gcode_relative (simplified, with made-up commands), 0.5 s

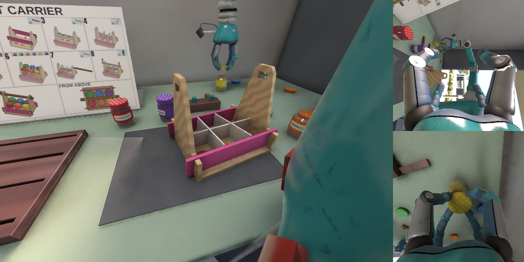R 419 -544 72, -1 -2 -100, -7 -100 2, 35, tips 0 -23 121, 27 0 122, 0 25 122, -21 0 121. L 388 -20 216, 18 -98 -1, 70 12 70, 91, tips 0 52 123, 52 0 123, 0 -52 123, -53 0 123. Base. Head -49 38. Camera 134 -65 183, 52 -60 -61, -75 -66 0

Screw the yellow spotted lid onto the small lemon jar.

T1 G91 G1 X-4.8 Y2.1 Z-23.9 A-1.2 B0.2 C-2.0 S19.9
T2 G91 G1 X0.0 Y0.0 Z0.0 A0.0 B0.0 C0.0 S91.3
